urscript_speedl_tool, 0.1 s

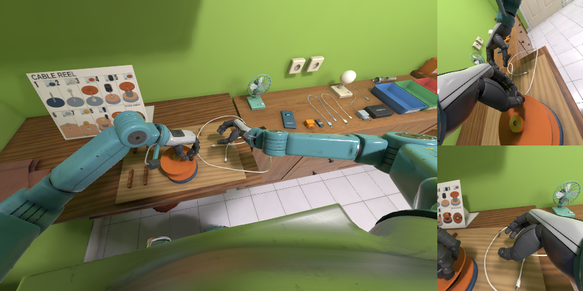R 10 457 359, -76 64 4, 5 0 100, 36, tips 15 21 124, 24 72 125, 6 72 125. L -106 457 279, 3 100 1, -82 2 -58, 15, tips 23 -30 124, 25 -61 125, 5 -58 124. Base. Camera 1414, 0 82 57, 100 0 0

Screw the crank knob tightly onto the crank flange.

speedl(in_tool([0.000, 0.000, 0.000, 0.00, 0.00, 0.00]), a=5) # right
rq_move(159) # right
set_thumb([0.000, 0.000, 0.000]) # right
set_index([0.000, 0.000, 0.000]) # right
set_middle([0.000, 0.000, 0.000]) # right
speedl(in_tool([-0.009, -0.006, 0.000, 0.00, 0.00, 0.07]), a=5) # left
rq_move(254) # left
set_thumb([-0.010, 0.004, 0.000]) # left
set_index([0.000, 0.000, 0.000]) # left
set_middle([0.000, 0.000, 0.000]) # left
set_base([0.000, 0.000, 0.00])
